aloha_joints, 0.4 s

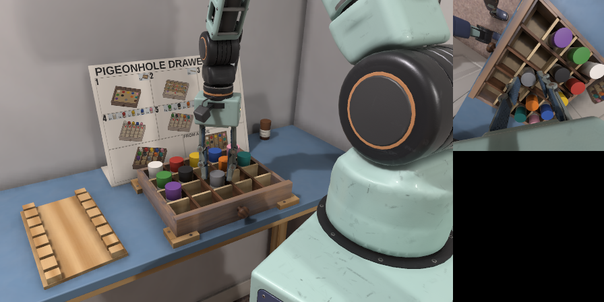R joints 19 37 -5 114 6 30 28, 439 -171 80, 0 1 -100, 83 55 0, 46. Torso joints 405. Camera -44 377 489, 57 -69 -44, -76 -65 2
[0.331, 0.642, -0.083, 1.989, 0.110, 0.519, 0.492, 0.33, 0.405]

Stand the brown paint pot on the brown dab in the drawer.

[0.366, 0.567, -0.112, 1.931, 0.086, 0.631, 0.457, 0.38, 0.405]
